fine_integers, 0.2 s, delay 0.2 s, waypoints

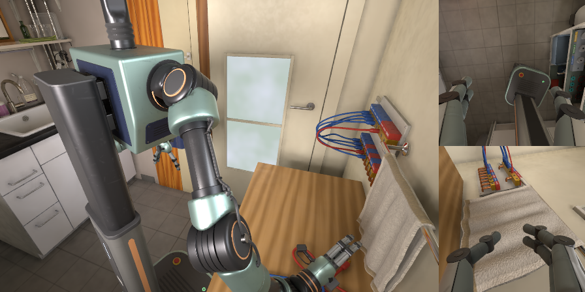R 291 -624 952, 92 -30 25, -29 -9 95, 36, tips 0 -27 145, 12 26 147, -12 26 147. L 270 253 839, 0 0 -100, 25 -97 0, 126, tips 0 75 145, 12 -74 147, -12 -74 147. Base. Camera -246 -627 1523, 63 59 -51, 68 -73 -2
29078,-62357,95198,12220,7306,12021,3594,0,-2704,14524,1151,2624,14651,-1151,2576,14663,26959,25346,83886,-31147,-3937,-81,12610,0,7514,14545,1151,-7408,14653,-1152,-7408,14653,0,0,0

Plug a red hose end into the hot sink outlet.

29288,-62290,95213,12221,7398,12024,3630,0,-2752,14543,1152,2650,14690,-1152,2613,14652,27138,25397,83821,-31128,-4089,-63,12610,0,7516,14544,1152,-7409,14653,-1152,-7409,14653,-8499,-2295,-1198
